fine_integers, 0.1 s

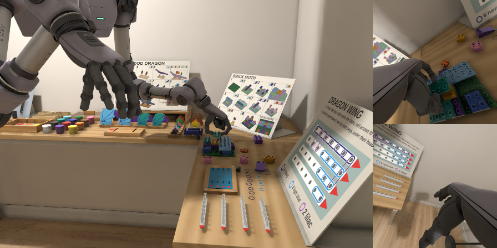R 450 -330 308, 0 0 -100, 100 0 0, 96, tips 15 -12 123, 26 105 124, 5 106 125, -16 106 122, -40 102 103. L 370 386 56, -2 -1 -100, -84 -54 3, 15, tips 14 -25 109, 23 -65 109, 5 -45 63, -12 -43 56, -28 -41 51. Base. Camera 839 -745 414, -46 85 -25, 88 48 -1
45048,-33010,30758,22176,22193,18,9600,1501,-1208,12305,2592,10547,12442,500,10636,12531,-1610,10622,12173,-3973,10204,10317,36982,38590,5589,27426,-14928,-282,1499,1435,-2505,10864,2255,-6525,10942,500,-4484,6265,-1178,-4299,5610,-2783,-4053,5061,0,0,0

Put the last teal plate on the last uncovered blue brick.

45055,-33017,30753,22176,22195,27,9600,1499,-1201,12307,2591,10539,12445,500,10631,12533,-1610,10615,12175,-3972,10200,10320,35586,33974,5026,27330,-14896,-322,6,1745,-4268,10133,2163,-4927,10056,500,-4439,6290,-1170,-4308,5613,-2762,-4061,5054,10,12,0
